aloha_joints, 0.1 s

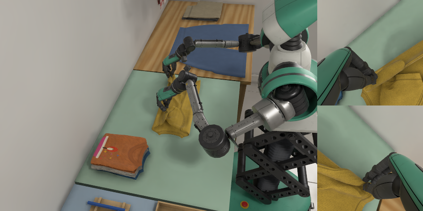R joints 38 43 -32 99 37 -68 25, 581 -245 51, 0 0 -100, 99 10 0, 0, tips 16 41 125, 23 53 126, 4 50 125, -13 47 122, -28 49 110. L joints 69 33 -71 107 33 -84 67, 533 49 98, 0 0 -100, -100 0 0, 0, tips 13 -43 125, 21 -49 125, 3 -51 127, -13 -47 122, -28 -49 109. Torso joints 234. Base. Camera 267 1043 1067, 21 -70 -68, -97 -24 -6
[1.201, 0.579, -1.239, 1.868, 0.581, -1.465, 1.172, 0.00, 0.013, -0.043, 0.125, 0.021, -0.049, 0.125, 0.003, -0.051, 0.127, -0.013, -0.047, 0.122, -0.028, -0.049, 0.109, 0.669, 0.757, -0.550, 1.723, 0.648, -1.193, 0.431, 0.00, 0.016, 0.041, 0.125, 0.023, 0.053, 0.126, 0.004, 0.050, 0.125, -0.013, 0.047, 0.122, -0.028, 0.049, 0.110, 0.234, 0.000, 0.000, 0.000]

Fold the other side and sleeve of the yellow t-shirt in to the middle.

[1.169, 0.597, -1.253, 1.923, 0.552, -1.479, 1.206, 0.00, 0.017, -0.064, 0.118, 0.020, -0.042, 0.122, 0.004, -0.044, 0.123, -0.013, -0.047, 0.122, -0.028, -0.049, 0.109, 0.651, 0.802, -0.539, 1.724, 0.769, -1.135, 0.274, 0.00, 0.019, 0.072, 0.109, 0.019, 0.033, 0.117, 0.005, 0.043, 0.121, -0.013, 0.047, 0.122, -0.028, 0.050, 0.110, 0.234, 0.000, 0.000, 0.000]
